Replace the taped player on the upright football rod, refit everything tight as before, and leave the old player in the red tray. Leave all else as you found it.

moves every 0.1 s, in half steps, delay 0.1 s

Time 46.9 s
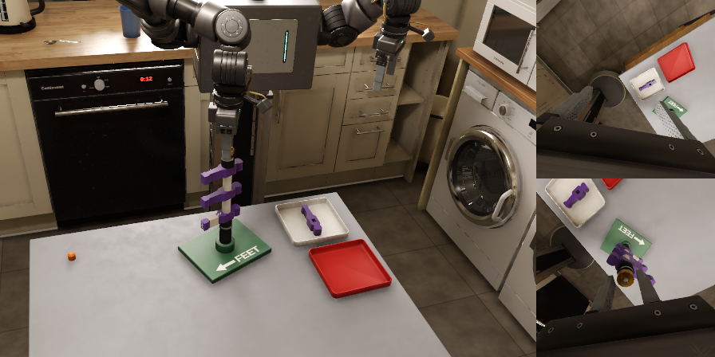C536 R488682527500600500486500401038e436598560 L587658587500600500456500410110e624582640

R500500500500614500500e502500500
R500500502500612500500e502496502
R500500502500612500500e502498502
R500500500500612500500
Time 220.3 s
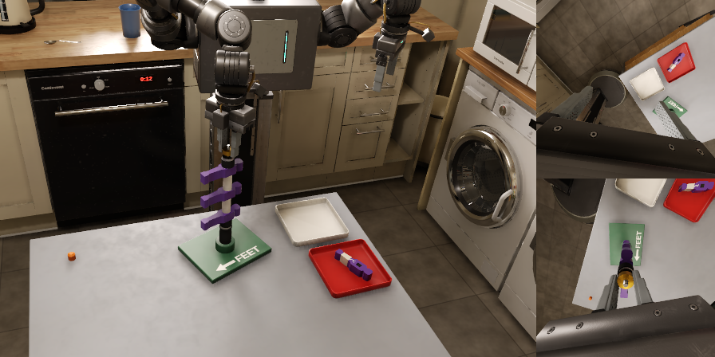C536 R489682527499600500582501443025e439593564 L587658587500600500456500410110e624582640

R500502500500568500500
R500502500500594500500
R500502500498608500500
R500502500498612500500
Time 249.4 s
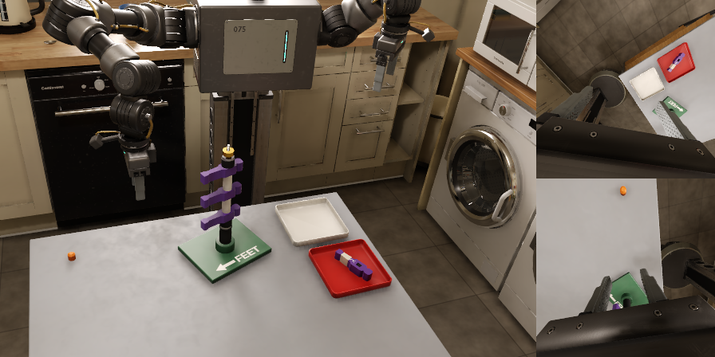C536 R433711520500600500466500594050e393619561 L587658587500600500456500410110e624582640

R411568487e451558513
R413566488e455562514
R413566488
R410566489
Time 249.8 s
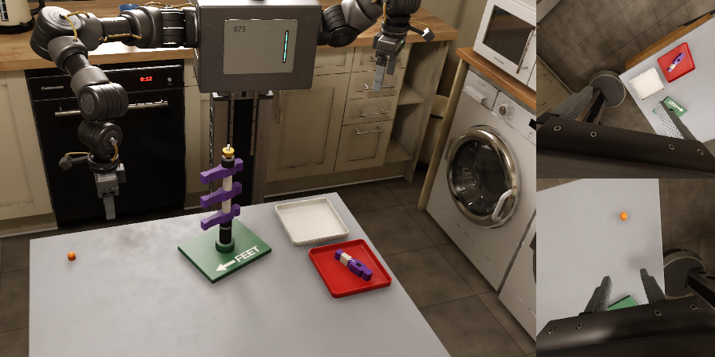C536 R415724517500600500466500594050e383631563 L587658587500600500456500410110e624582640

R410568489e471556513
R414568490
R428570491
R449566492e496548501
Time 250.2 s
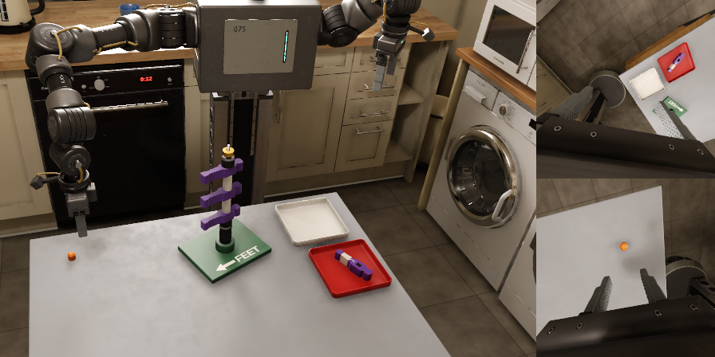C536 R397738515500600501466499594050e378642566 L587658587500600500456500410110e624582640

R474550495
R492530499
R500512500
hold
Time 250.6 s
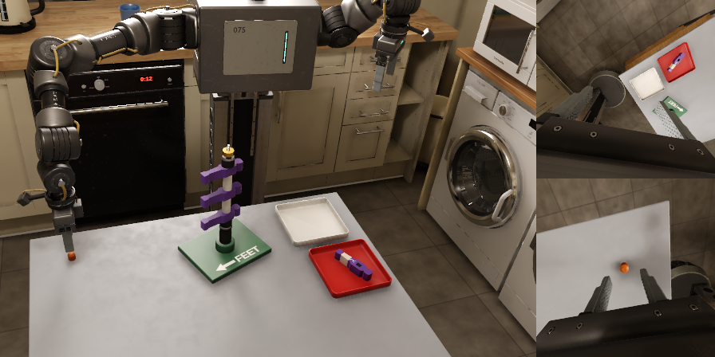C536 R390749513500600500466500594050e377650566 L587658587500600500456500410110e624582640

R500500500
hold
hold
R502518500
R502534500
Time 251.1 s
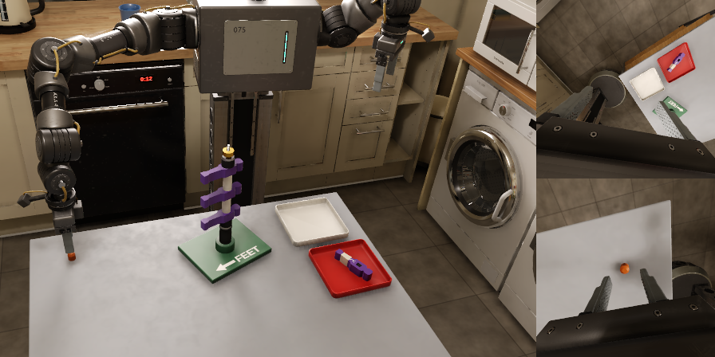C536 R390750513500600500466500594050e377650566 L587658587500600500456500410110e624582640

R500546498
R500546498
R500538498
R500524500
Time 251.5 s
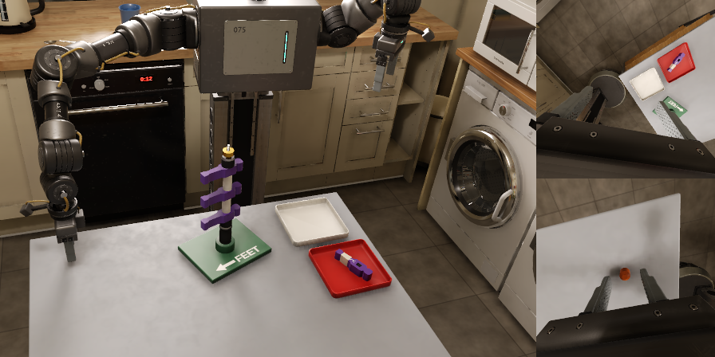C536 R390758513500600500466500594050e379655564 L587658587500600500456500410110e624582640

R500510498
hold
hold
R500500502500500498460
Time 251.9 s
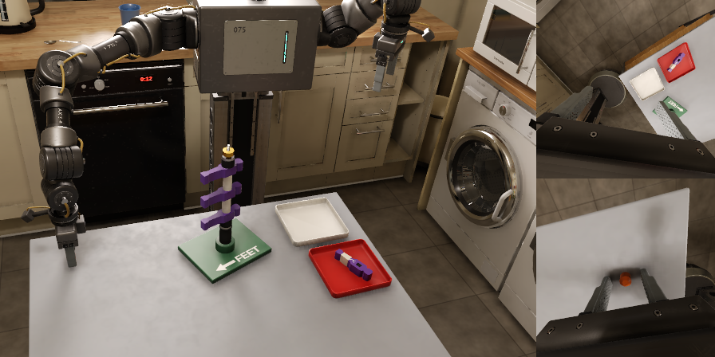C536 R390761513500600500466500594050e380657563 L587658587500600500456500410110e624582640

R500500502500500498460
R500500500500500500460
hold
R500500500500500500465
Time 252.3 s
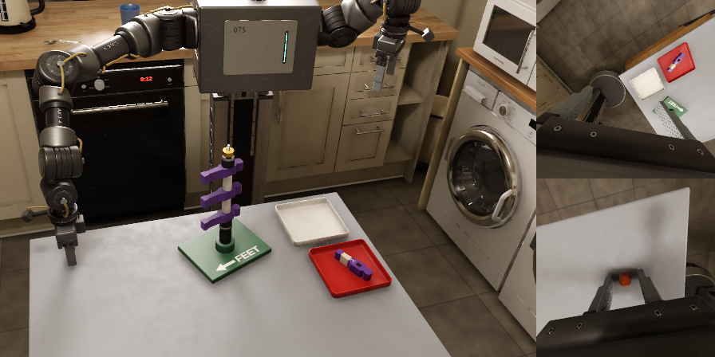C536 R390761513500600500466500594034e380657564 L587658587500600500456500410110e624582640

hold
hold
hold
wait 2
R500478500
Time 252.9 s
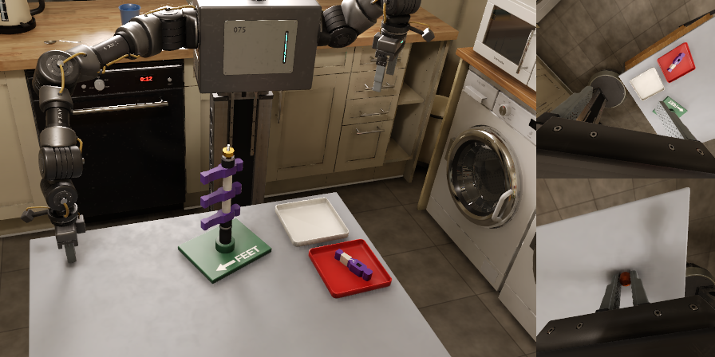C536 R390761513500600500466500594018e380657564 L587658587500600500456500410110e624582640

R502454500
R514432503
R527424507
R549422511
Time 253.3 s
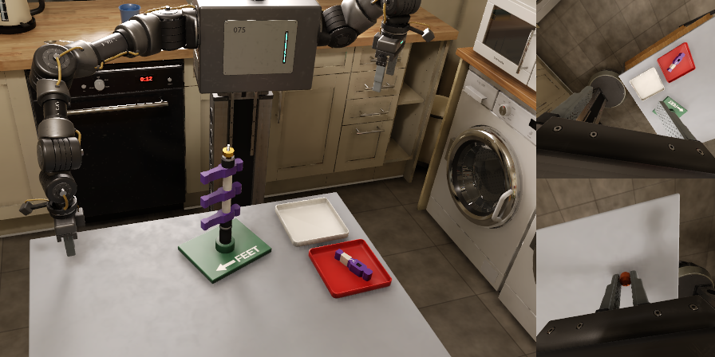C536 R391753513500600500466500594018e378653565 L587658587500600500456500410110e624582640

R568422515e502454500
R580424517e511454494
R582426517
R585424516
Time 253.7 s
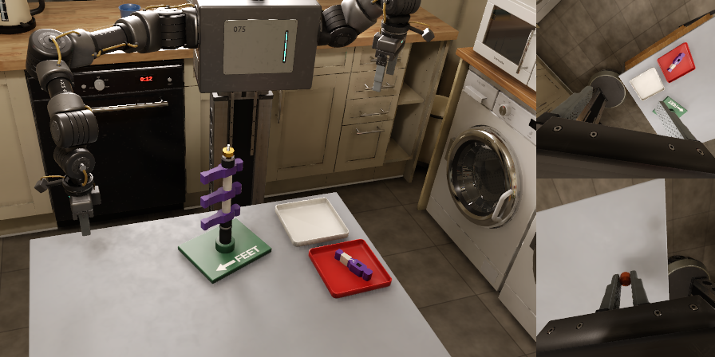C536 R403738516500600500466500594018e378644566 L587658587500600500456500410110e624582640

R586424516e529452485
R585426516e538442483
R587426514e544434484
R585428514e550434485
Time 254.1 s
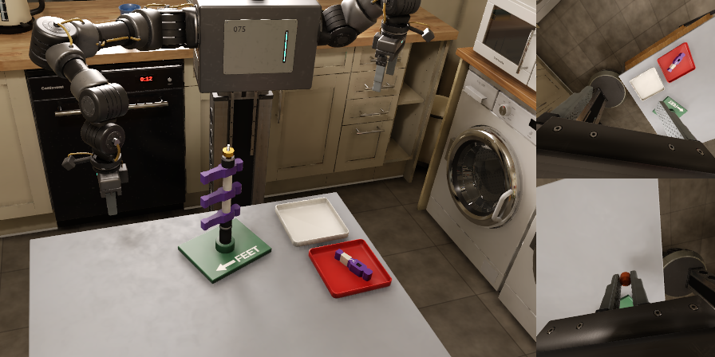C536 R420722519500600500466500594018e383634563 L587658587500600500456500410110e624582640

R587428512e554438486
R586428510e559434489
R588428510e563436489
R588430510e565442492
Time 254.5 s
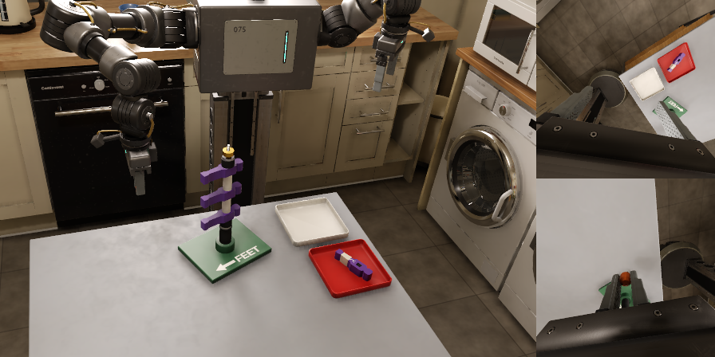C536 R438707522500600500466500594018e394621560 L587658587500600500456500410110e624582640

R588430510e570438497
R588428508e573438501
R588428508e573446501
R590430509e576446506
